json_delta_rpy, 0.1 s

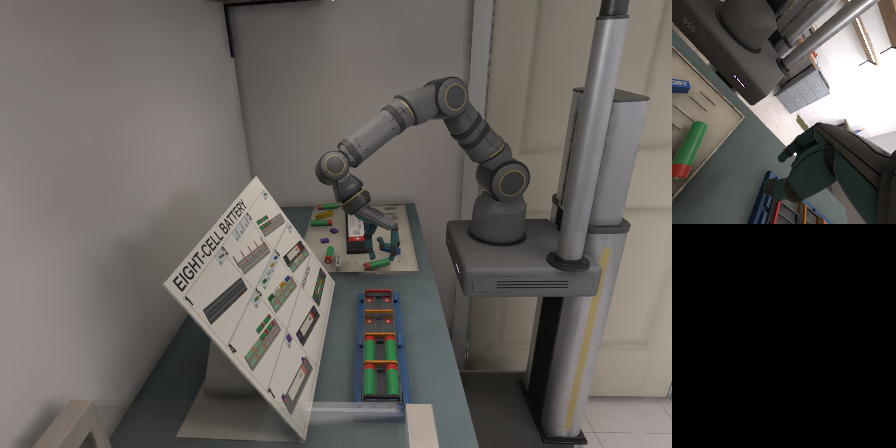R 366 240 943, 3 16 -99, -98 18 0, 16, tips 13 19 105, 13 59 105, 5 36 62. Base. Camera 373 1068 1389, 10 -91 -41, -100 -8 -6

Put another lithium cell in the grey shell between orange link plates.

{"arm": {"position": {"x": 0.5, "y": -5.9, "z": 0.1}, "rotation": {"roll": -1.6, "pitch": 0.3, "yaw": -3.3}, "grip": 0.21}}
